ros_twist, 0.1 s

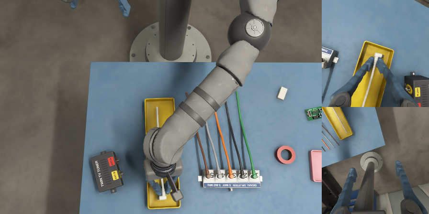R 400 -115 289, 0 0 -100, 11 -99 0, 124. L 799 171 24, 41 12 -90, 44 -89 9, 9. Camera 776 158 910, -25 -7 -97, -28 96 0

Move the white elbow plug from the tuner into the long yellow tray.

right_twist: {linear: {x: 0.000, y: 0.000, z: 0.000}, angular: {x: 0.00, y: 0.00, z: 0.00}}
right_gripper: {position: 0.124}
left_twist: {linear: {x: 0.009, y: 0.001, z: -0.002}, angular: {x: 0.00, y: 0.00, z: 0.00}}
left_gripper: {position: 0.022}
